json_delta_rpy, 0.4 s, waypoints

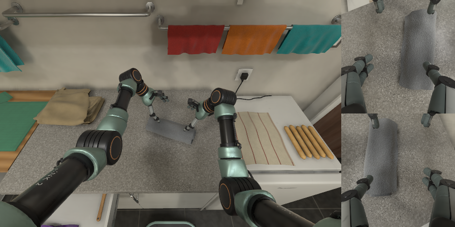R 598 -90 237, 28 44 -85, 95 -27 17, 109, tips 0 -64 145, 12 62 147, -12 62 147. L 650 45 238, 0 -52 -85, -95 28 -17, 109, tips 0 64 146, 12 -62 147, -12 -62 146. Base. Head 0 50. Camera 132 0 837, 64 0 -77, 0 -100 0

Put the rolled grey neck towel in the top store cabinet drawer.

{"right": {"position": {"x": -37.5, "y": 16.2, "z": -12.5}, "rotation": {"roll": 1.7, "pitch": 6.5, "yaw": 0.2}, "thumb": {"thumb_x": 0.0, "thumb_y": -0.2, "thumb_z": -0.1}, "index": {"index_x": 0.0, "index_y": 0.4, "index_z": -0.1}, "middle": {"middle_x": 0.0, "middle_y": 0.4, "middle_z": -0.1}}, "left": {"position": {"x": -40.9, "y": 5.2, "z": -11.9}, "rotation": {"roll": 2.5, "pitch": 6.2, "yaw": -2.4}, "thumb": {"thumb_x": 0.0, "thumb_y": 0.2, "thumb_z": -0.1}, "index": {"index_x": 0.0, "index_y": -0.4, "index_z": -0.1}, "middle": {"middle_x": 0.0, "middle_y": -0.3, "middle_z": -0.2}}, "base": {"forward": 0.1, "left": 0.0, "turn_left": 0.0}}
